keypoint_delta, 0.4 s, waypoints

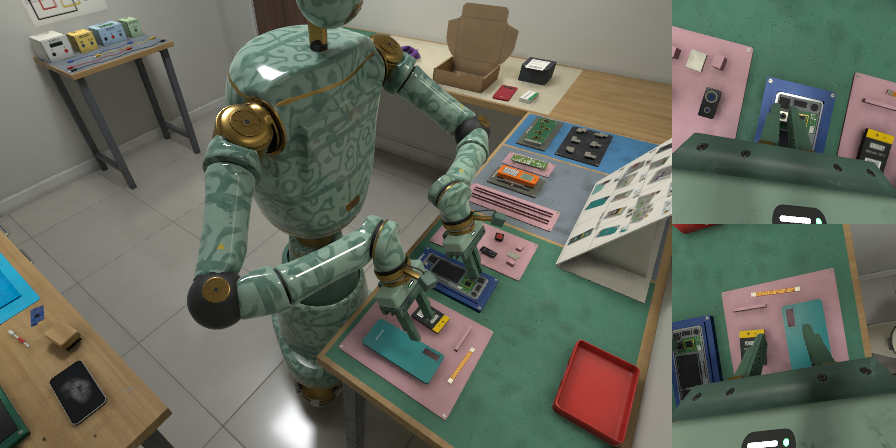R 139 674 437, 41 87 -29, -58 0 -81, 50. L 301 717 607, 37 88 -29, -61 -1 -79, 12. Base. Camera 752, -3 67 74, 100 4 0

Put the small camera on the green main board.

R500500500 L500508500490501488509501512 B500500500
